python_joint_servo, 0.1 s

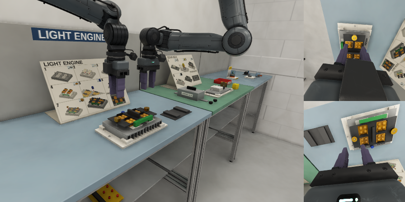R joints -27 0 -17 121 -57 -99 73, 213 -90 186, 1 0 -100, 2 100 0, 40. L joints 60 22 -111 118 -74 -40 -91, 212 83 185, 0 0 -100, 99 -12 0, 40. Torso joints 743. Base. Camera -316 488 381, 62 -72 -32, -74 -67 5
right.servo_j([-0.468, 0.006, -0.293, 2.110, -1.003, -1.722, 1.278])
right.gripper.move(0.040)
left.servo_j([1.045, 0.384, -1.940, 2.068, -1.298, -0.698, -1.585])
left.gripper.move(0.040)
torso.move(0.743)
base.move(0.000, 0.000, 0.000)

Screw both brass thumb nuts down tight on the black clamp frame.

finish()
